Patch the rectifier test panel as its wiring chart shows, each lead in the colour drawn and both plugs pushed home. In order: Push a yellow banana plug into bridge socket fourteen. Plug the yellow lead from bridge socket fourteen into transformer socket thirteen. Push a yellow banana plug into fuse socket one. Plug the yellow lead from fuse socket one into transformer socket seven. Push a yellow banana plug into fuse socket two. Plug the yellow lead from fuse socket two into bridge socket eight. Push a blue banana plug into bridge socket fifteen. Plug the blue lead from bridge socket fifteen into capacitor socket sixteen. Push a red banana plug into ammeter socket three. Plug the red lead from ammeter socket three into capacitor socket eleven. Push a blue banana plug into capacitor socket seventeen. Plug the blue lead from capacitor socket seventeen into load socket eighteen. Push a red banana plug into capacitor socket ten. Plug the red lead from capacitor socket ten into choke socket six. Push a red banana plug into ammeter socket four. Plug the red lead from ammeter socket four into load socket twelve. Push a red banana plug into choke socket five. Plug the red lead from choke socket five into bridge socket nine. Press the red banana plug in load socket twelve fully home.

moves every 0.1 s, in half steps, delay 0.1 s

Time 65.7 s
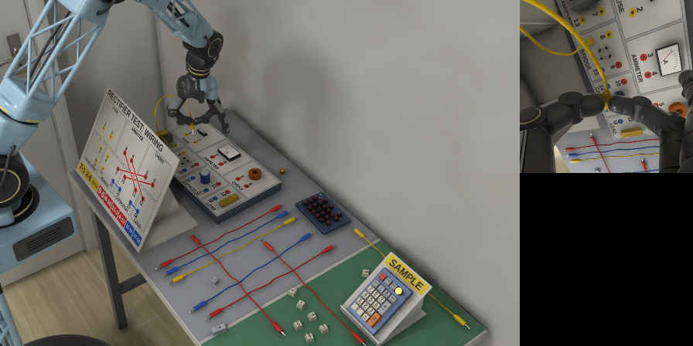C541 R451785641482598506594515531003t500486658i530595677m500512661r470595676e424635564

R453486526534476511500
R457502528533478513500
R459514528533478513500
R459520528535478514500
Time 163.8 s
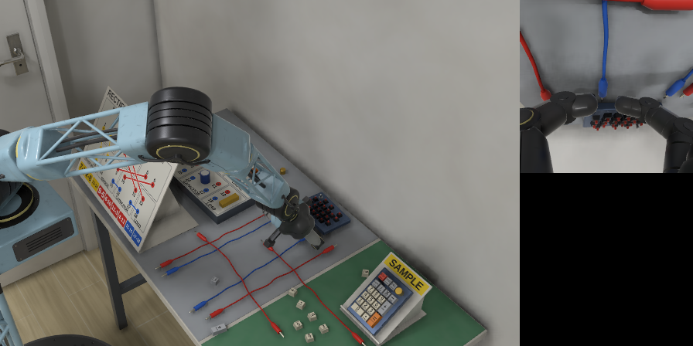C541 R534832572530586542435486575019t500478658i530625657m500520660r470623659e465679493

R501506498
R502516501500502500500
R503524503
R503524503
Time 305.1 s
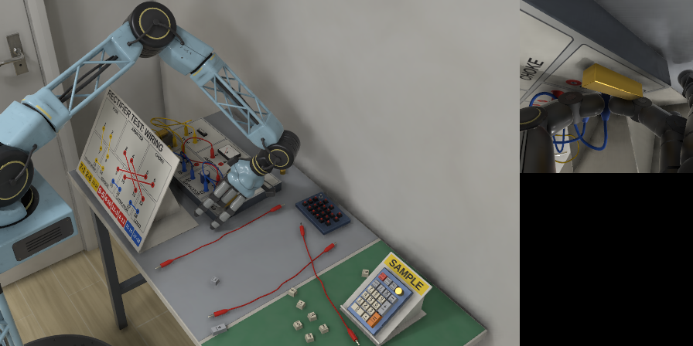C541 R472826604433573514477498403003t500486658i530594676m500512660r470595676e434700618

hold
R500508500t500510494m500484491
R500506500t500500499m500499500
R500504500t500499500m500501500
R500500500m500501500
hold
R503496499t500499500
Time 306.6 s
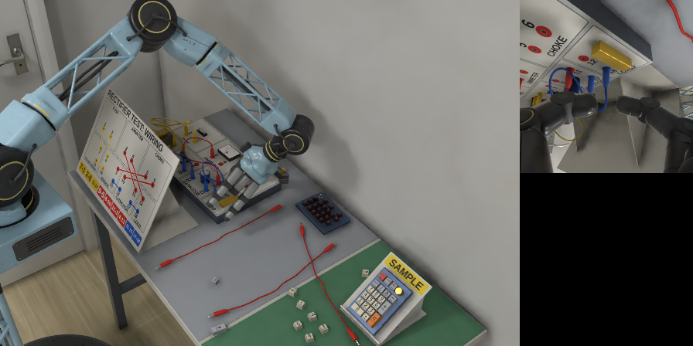C541 R482810602434574514477498403019t500478658i530624658m500520660r470624658e435692613

Ri500502498r500502498
hold
hold
Rr500503497e504494493
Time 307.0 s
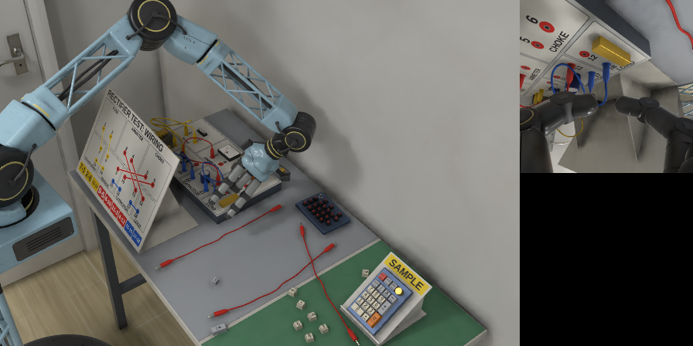C541 R482810602433573514478498403019t500478658i530624657m500520660r470622659e435692613

Re515476475
Re522462459
Re527458452
Re525460451
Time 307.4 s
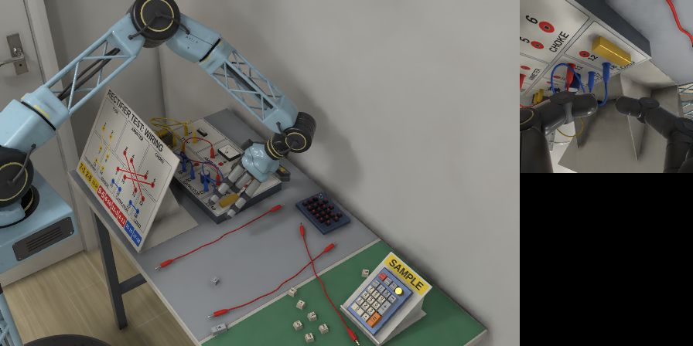C541 R482810602433573514477498403019t500478658i530625657m500520660r470622659e439686607

Re525462449
Re524466449
Re524468449
Re524470447
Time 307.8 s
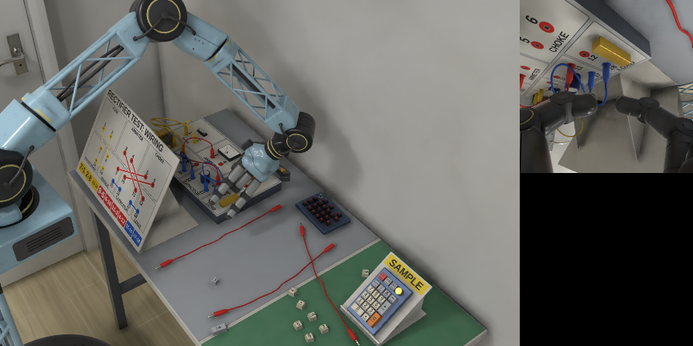C541 R482810602433573514478498403019t500478658i530625657m500520660r470622659e444679597

Re524472447
Re524476447
R502498501e522478446
Re522482446
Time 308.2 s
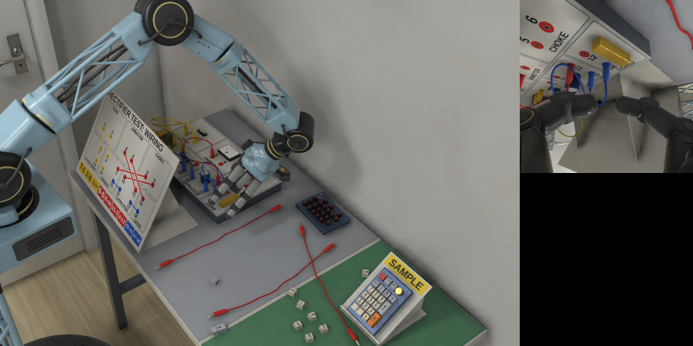C541 R482810602433573514478498403019t500478658i530625657m500520660r470622659e449675586

Re522484446
Re523486444
Re523488444
Re520492448
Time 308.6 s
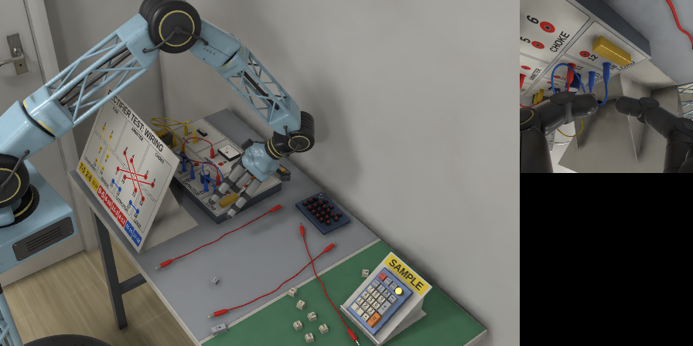C541 R482810602433573514478498403019t500478658i530625657m500520660r470622659e454672575

R500498500
hold
hold
hold
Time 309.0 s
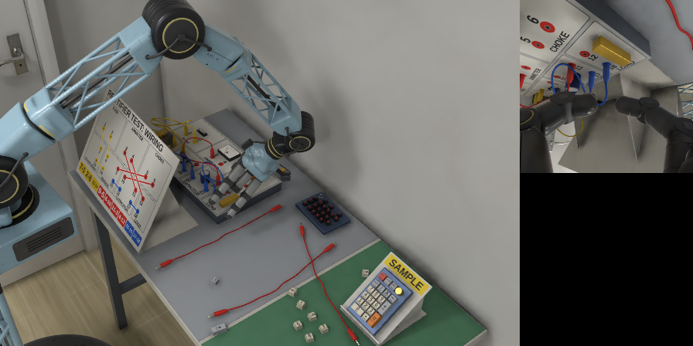C541 R482810602433573514478498403019t500478658i530625657m500520660r470622659e455671571

hold
hold
R516466476501496496500
R532432449501494492500e484450467
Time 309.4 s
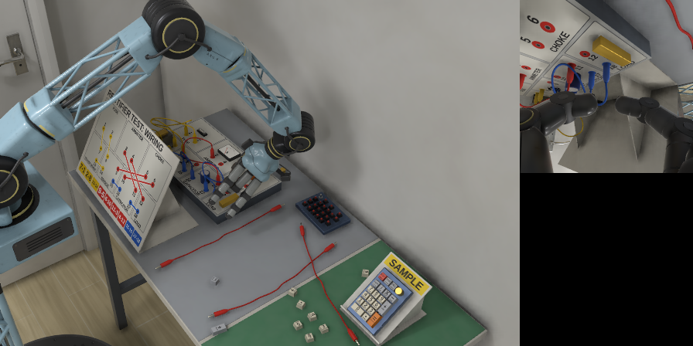C541 R483808601433573514478498402019t500478658i530625657m500520660r470622659e455670571

R532420429500490487500e473434461
R518440422499484485500e467436468
R503464415497476478500
R493478407496472473500
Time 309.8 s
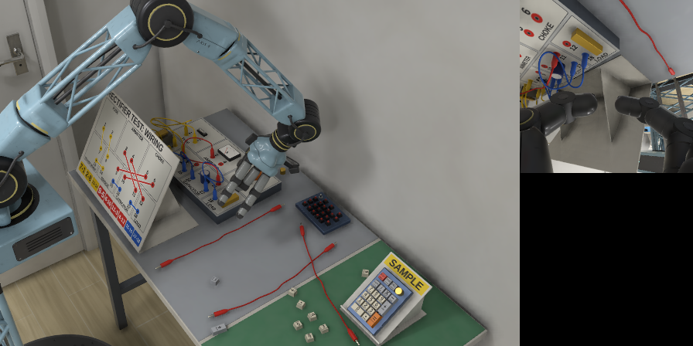C541 R488796585441581507488501401019t500478658i530625657m500520660r470622659e449657564

R485486400494470473500
R483492401494468475500
R482496403491468476500
R474500409490468480500
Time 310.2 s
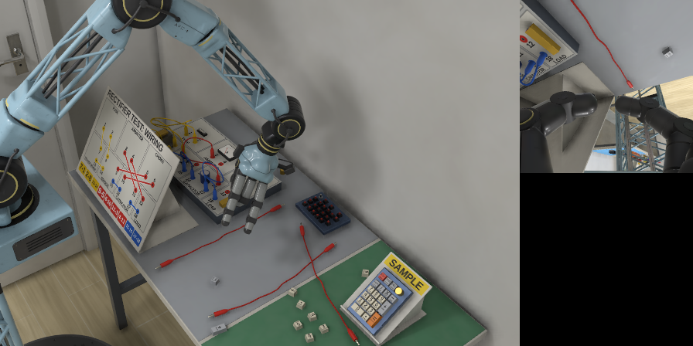C541 R485794565456590494509498400019t500478658i530625657m500520660r470622659e439645560

R457514420487470487500
R442530434486472497500
R424548449484476509500
R412558460484480516500e515526530
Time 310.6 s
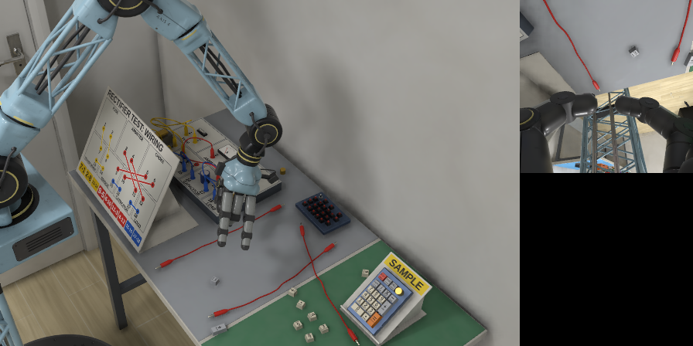C541 R474799551461590480527490404019t500478658i530625657m500520660r470622659e435642561

R404564466485482520500
R405566470487484519500
R408570480489488515500
R411574493492492512500
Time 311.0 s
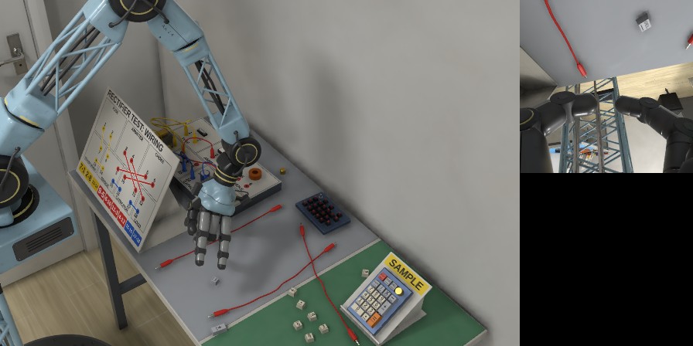C541 R455812544454582468539486409019t500478658i530625657m500520660r470622659e440650569

R422574507496496507500
R436574514
R454568516
R467560516
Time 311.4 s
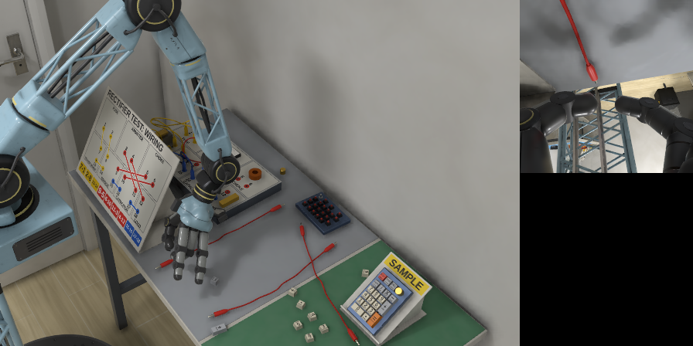C541 R442827546451580465541485410019t500478658i530625657m500520660r470622659e444660577

R484538511e516528510
hold
hold
hold
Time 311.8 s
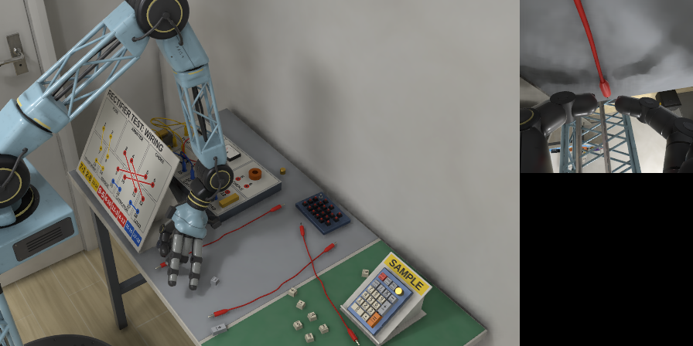C541 R440832548452580465541485410019t500478658i530625657m500520660r470622659e446664578

hold
R503510499
R505518497
R504524499
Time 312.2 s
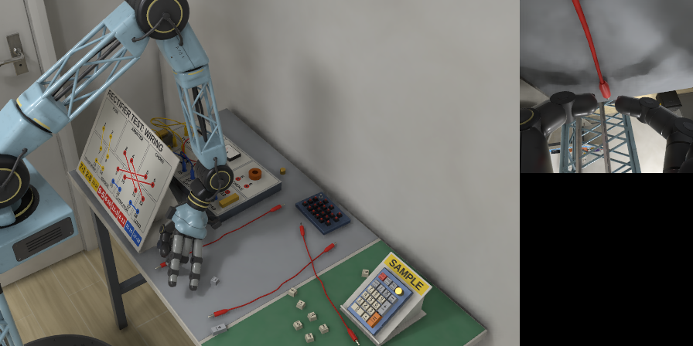C541 R440834548452580465541485410019t500478658i530625657m500520660r470622659e447665578

R502520501
R500512500
Rt500501501m500499500r500502498
Rt500503501m500495500
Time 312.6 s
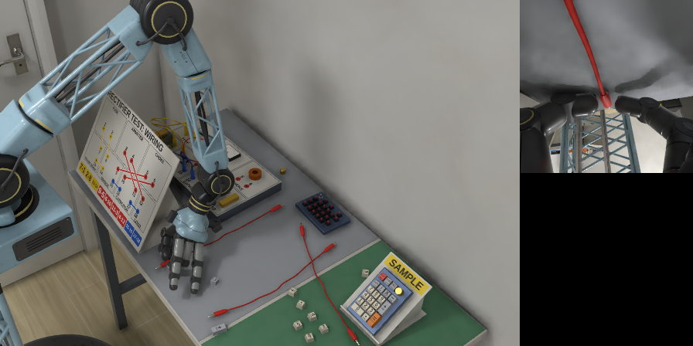C541 R440836548451580465541486410018t500479657i530625657m500520660r470622659e449667579

hold
Rt500503501m500495500r500503497
Rt500503501m500495500
Rm500495500
